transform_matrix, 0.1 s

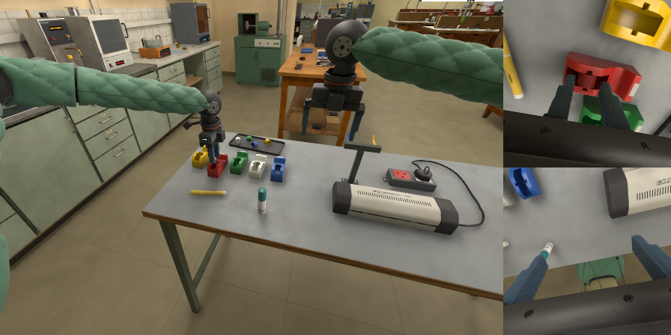R 721 -25 268, 0 0 -100, 0 -100 0, 110. L 797 352 74, 0 0 -100, 100 0 0, 32. Camera 149 26 547, 78 22 -59, 27 -96 0
right matrix: 1.000 0.000 -0.002 0.721 0.000 -1.000 -0.003 -0.025 -0.002 0.003 -1.000 0.268; gripper: 0.110
left matrix: 0.003 1.000 -0.003 0.797 1.000 -0.003 -0.001 0.352 -0.001 -0.003 -1.000 0.074; gripper: 0.032

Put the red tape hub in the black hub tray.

right matrix: 1.000 0.000 -0.001 0.720 0.000 -1.000 -0.002 -0.025 -0.001 0.002 -1.000 0.268
left matrix: 0.003 1.000 -0.003 0.797 1.000 -0.003 -0.001 0.352 -0.001 -0.003 -1.000 0.068
